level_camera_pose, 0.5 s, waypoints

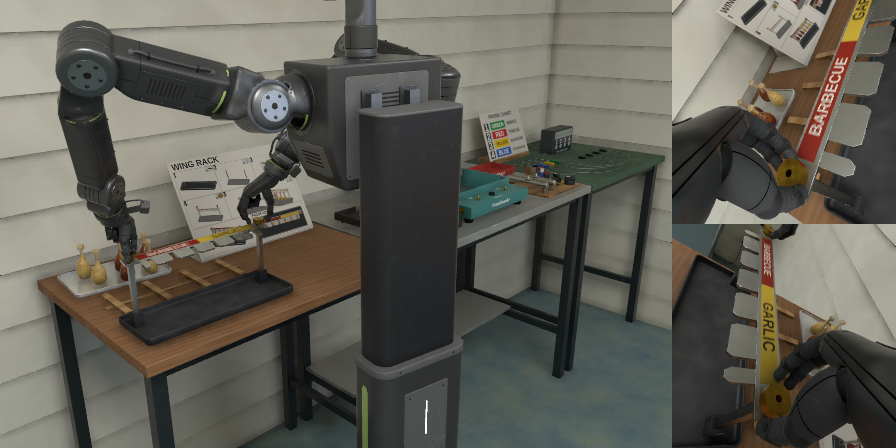R -206 494 1525, 0 100 0, -97 0 -23, 36, tips 13 15 105, 20 63 105, 5 63 105, -9 34 56, -18 33 50. L -461 494 1293, -1 100 0, 11 0 -99, 20, tips 13 -23 104, 20 -56 105, 5 -55 105, -8 -34 48, -18 -34 43. Base. Camera 1534, -1 32 95, 100 2 0
R449623631500600500403500477036t500500500i500500500m500500500r500500500l500500500 L385624573499600500511500401020t500500500i500500500m500500500r500500500l500500500 B500500500

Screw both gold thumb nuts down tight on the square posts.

R448623631499600500444500417036m500499500r500501499 L385623573500600500440500420005t500485496i499509497m500506498l500499499
